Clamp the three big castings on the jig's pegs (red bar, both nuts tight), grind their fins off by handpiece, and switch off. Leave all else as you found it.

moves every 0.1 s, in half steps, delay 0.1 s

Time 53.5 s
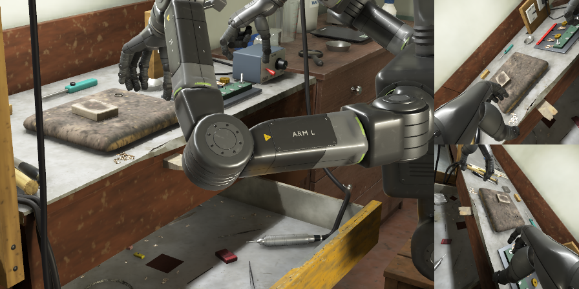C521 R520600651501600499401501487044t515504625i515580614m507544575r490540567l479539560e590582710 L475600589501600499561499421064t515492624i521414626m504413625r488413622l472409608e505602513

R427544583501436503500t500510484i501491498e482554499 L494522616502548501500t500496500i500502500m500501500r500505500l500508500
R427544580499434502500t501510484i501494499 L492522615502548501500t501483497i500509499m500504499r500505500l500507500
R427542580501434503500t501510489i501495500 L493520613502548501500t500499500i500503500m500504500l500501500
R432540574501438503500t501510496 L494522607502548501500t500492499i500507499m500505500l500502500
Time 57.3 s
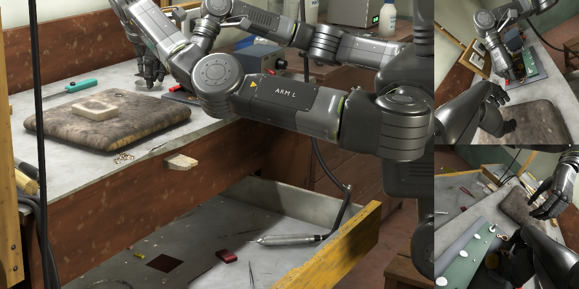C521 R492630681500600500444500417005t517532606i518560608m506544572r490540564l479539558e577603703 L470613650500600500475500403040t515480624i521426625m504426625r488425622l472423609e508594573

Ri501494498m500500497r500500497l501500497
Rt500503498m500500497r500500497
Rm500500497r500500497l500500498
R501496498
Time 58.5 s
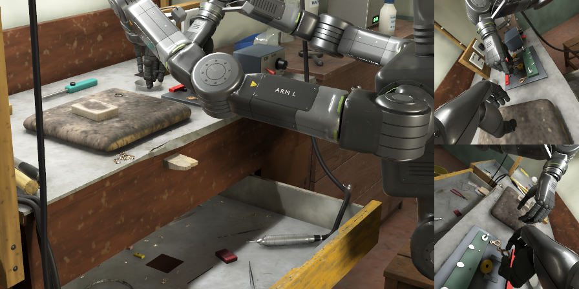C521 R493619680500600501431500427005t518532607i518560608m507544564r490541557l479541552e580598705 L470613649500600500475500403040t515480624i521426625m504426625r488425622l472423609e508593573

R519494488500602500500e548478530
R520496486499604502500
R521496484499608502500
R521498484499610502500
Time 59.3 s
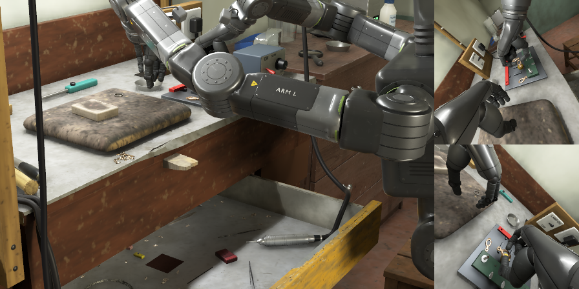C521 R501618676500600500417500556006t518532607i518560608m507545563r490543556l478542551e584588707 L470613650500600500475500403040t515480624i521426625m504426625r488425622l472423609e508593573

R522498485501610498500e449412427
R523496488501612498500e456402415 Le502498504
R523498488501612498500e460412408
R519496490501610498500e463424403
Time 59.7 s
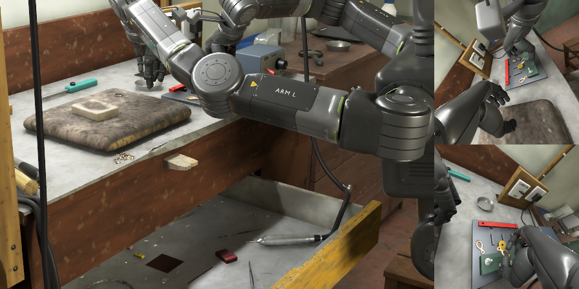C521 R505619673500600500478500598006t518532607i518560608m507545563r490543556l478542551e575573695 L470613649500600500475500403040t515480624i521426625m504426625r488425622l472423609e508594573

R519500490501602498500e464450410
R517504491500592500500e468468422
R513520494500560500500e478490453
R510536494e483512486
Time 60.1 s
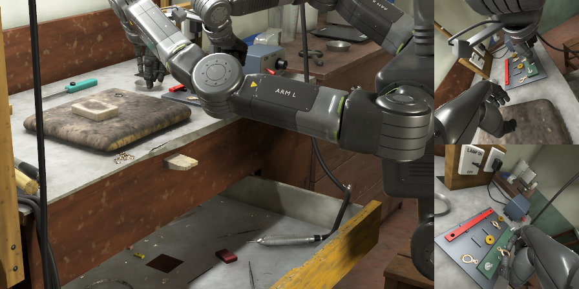C521 R509619672500600500547500588006t518532607i518560608m507545563r490543556l478542551e569561678 L470613649500600500475500403040t515480624i521426625m504426625r488425622l472423609e508594574

R508534498e491518504
hold
hold
R504498498500500500500
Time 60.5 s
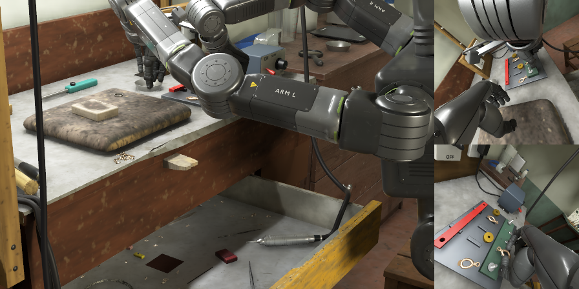C521 R510625671500600500557500582006t518532607i518560608m507545563r490543556l478542551e567562676 L470613650500600500475500403040t515480624i521426625m504426625r488425622l472423609e508594573

hold
hold
R502504501497498498500
R502508501496494495500
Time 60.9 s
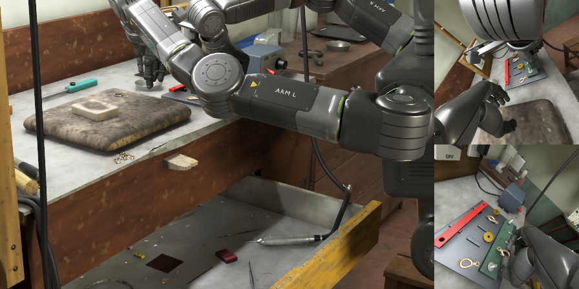C521 R510625671501600500557500582006t518532607i518560608m507545563r490543556l478542551e567563676 L470613649500600500475500403040t515480624i521426625m504426625r488425622l472423609e508594573

R502510501
R503508499498498499500t499503498
R503508499
R503506499
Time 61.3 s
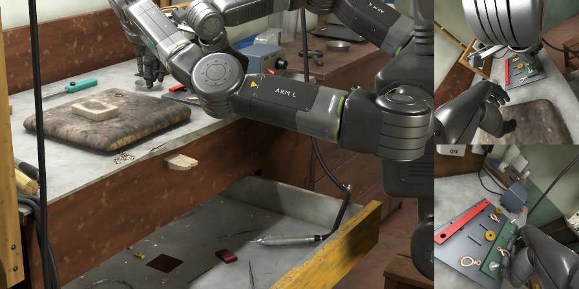C521 R510627671503600498555501584006t518532607i518560608m507545563r490543556l478542551e567564677 L470613649500600500475500403040t515480624i521426625m504426625r488425622l472423609e508594573

hold
hold
hold
Ri501496498
Rt500501499i500498499
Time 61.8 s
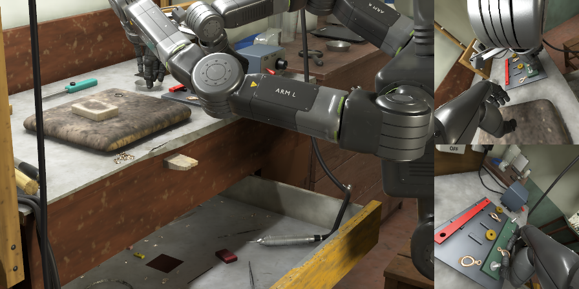C521 R510628671503600498555501584006t517532607i518560608m507545563r490543556l478542551e567564677 L470613649500600500475500403040t515480624i521426625m504426625r488425622l472423609e508594573

Rt500499500i500501500
R501498498t500498500
Rt500497500i500502500
Rt500495500i499506500m500499504r500498504l500499503
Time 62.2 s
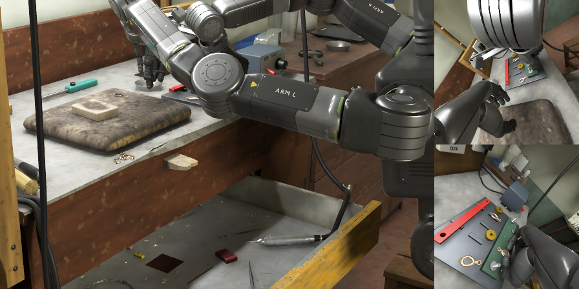C521 R510628671503600497555501584007t517531607i518561608m507545563r490543556l478542551e567564677 L470613649500600500475500403040t515480624i521426625m504426625r488425622l472423609e508594573

Rt500497500m500498507r500499503
Rm500498507r500498507l501498506
Rm500500506l500499503
Rm500500505r500500504l500500503
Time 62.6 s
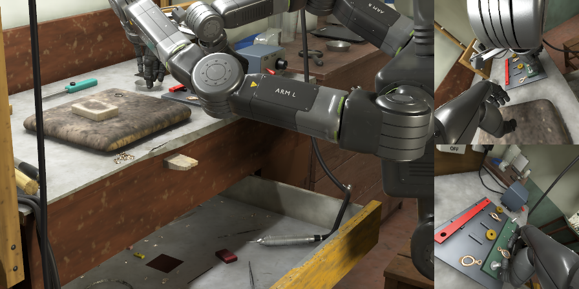C521 R510628671503600497555501584013t517527607i517566608m507543569r490541560l478540554e567564677 L470613649500600500475500403040t515480624i521426625m504426625r488425622l472423609e508594573

R503492499r500500502l500500502
R503466499r500500502
R501438505
R498432529505500499500r500500501l501500501
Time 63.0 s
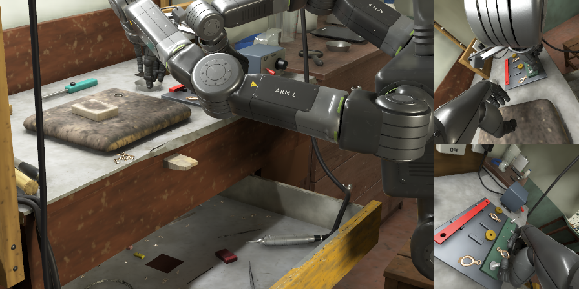C521 R510626671503600498555501584013t517527607i517567608m507543574r490541565l478540558e567564677 L470613649500600500475500403040t515480624i521426625m504426625r488425622l472423609e508594573

R493446556509502496500 L504498498
R489472588515504495500
R486492605516504496500l500499501e490516501
R488514597516502496500
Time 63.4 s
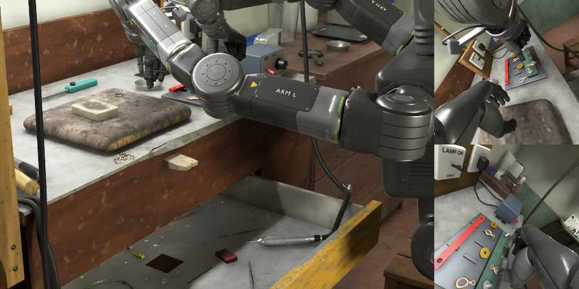C521 R508615681505600503556495583013t517527607i517567608m507543574r490541566l479540559e568562676 L470613649500600500475500403040t515480624i521426625m504426625r488425622l472423609e508594573

R492528571512502495500
R496542539508500498500
R500548516
R503534502502500501500
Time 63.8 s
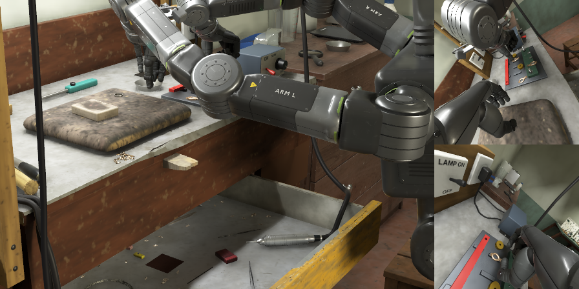C521 R506621697508599510557487581013t517527607i517567608m507543574r490541566l479539560e566567678 L470613649500600500475500403040t515480624i521426625m504426625r488425622l472423609e508594573

R503514499
hold
hold
hold
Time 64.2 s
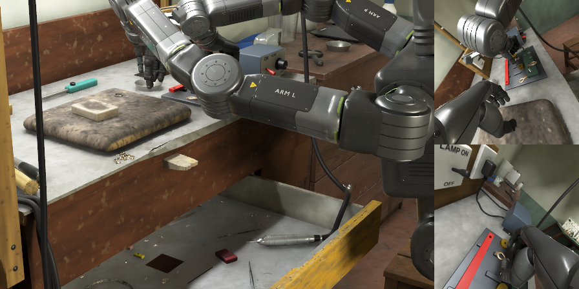C521 R506625698508599511557486581013t517527607i517567608m507543574r490541566l479539560e566569679 L470613649500600500475500403040t515480624i521426625m504426625r488425622l472423609e508594573

R502510497
R504520498
R504524498500498500500
R503520499
hold
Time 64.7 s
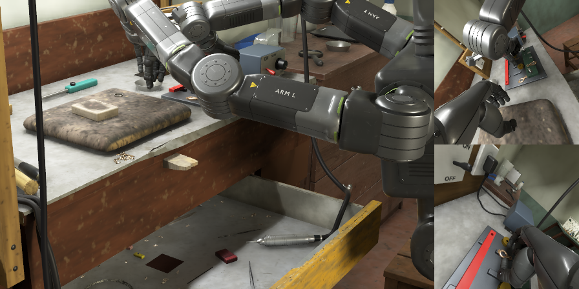C521 R506629697508599511556486581013t517527607i517567608m507543574r490541566l479539560e565570680 L470613649500600500475500403040t515480624i521426625m504426625r488425622l472423609e508594573

hold
hold
Rt500503500i500497500
Rt500505500i501494500
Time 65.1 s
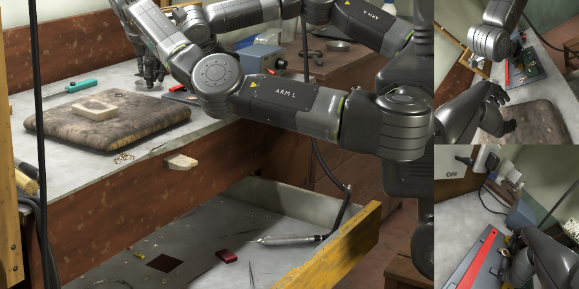C521 R506630697508599511556486582013t517527607i517566608m507543574r490541566l479539560e565571680 L470613649500600500475500403040t515480624i521426625m504426625r488425622l472423609e508594573

hold
Ri501494500
Rt500502500i500494500
Rt500502500i500497500
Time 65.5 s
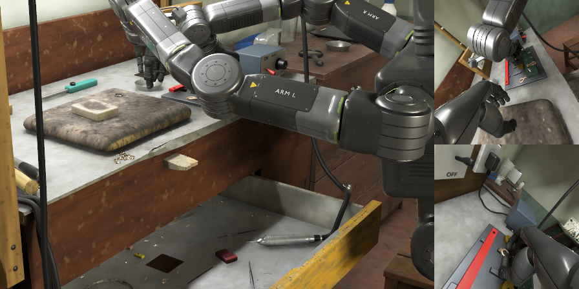C521 R506630697508599511556487582005t517531607i518560609m507543574r490541566l479539560e565571680 L470613649500600500475500403040t515480624i521426625m504426625r488425622l472423609e508594573

Rt500500499i500498498
Rt501502498i501496497m500500498r500500498l500501498
Rm500500497r500500497l501500497
Rt501504498i501494498m500500497l501500497
Rt500504498m500500497r500500497l501501498
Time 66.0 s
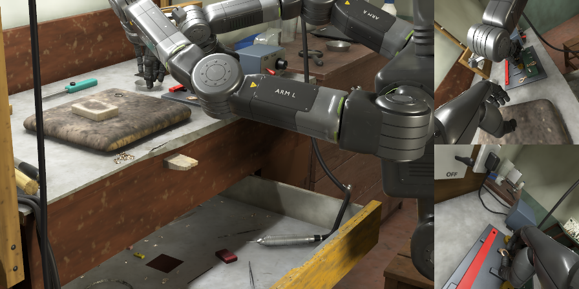C521 R506630697508599511556486582005t518531606i518559608m507543572r490541564l479539558e565571680 L470613649500600500475500403040t515480624i521426625m504426625r488425622l472423609e508594573

Rm500500497r500500497l501501498
Ri501493497m500500497l500500498
R503500499m500500497r500500497l500500498
R503494499
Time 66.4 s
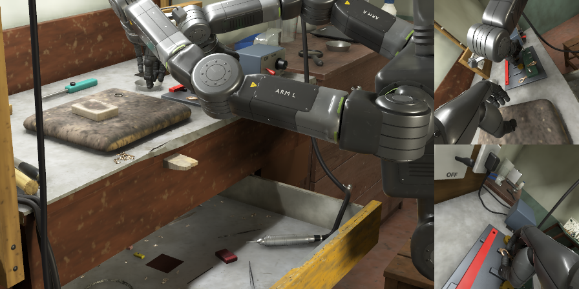C521 R506630697508599511556486582004t518532606i518559609m507543568r490540560l479540555e565571680 L470613649500600500475500403040t515480624i521426625m504426625r488425622l472423609e508594573

R503484499m500500497r500501497l500501498
R503464499e498484487
R503446499
R506444494500486500500m500501498r499501499l500501499
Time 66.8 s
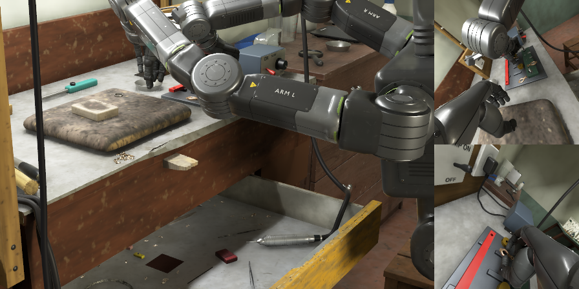C521 R506626698508599511556486582004t518532607i518559609m507543565r490541557l479541552e566569679 L470613650500600500475500403040t515480624i521426625m504426625r488425622l472423609e508594573

R512456491499458497500
R515474490498430496500
R517486491496408495500i501493496m500501499r500501499l500500499e575452554
R518494489495396493500e588462564
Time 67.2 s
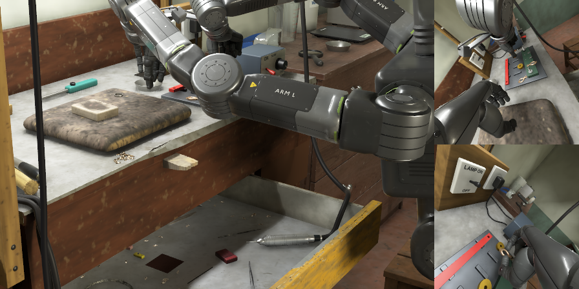C521 R508619696505599512526487596005t518532606i518559609m507544563r490542557l478542552e573561683 L470613649500600500475500403040t515480624i521426625m504426625r488425622l472423609e508594573

R519496488495392493500e592476569
R518498485494392494500e596494573
R518498485494390494500e598510574
R518498485494390494500e595530575
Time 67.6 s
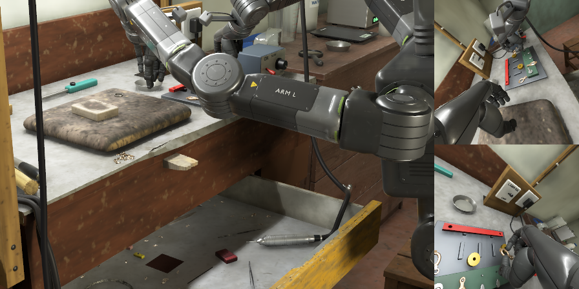C521 R511618693500599511445491583005t518532606i518559609m507545562r490543556l478542551e596555700 L470613649500600500475500403040t515480624i521426625m504426625r488425622l472423609e508594573

R517496487494390494500e591542570
R517498487494396494500e578550561
R516500488496400495500e562554549
R514498487496404495500e544554539
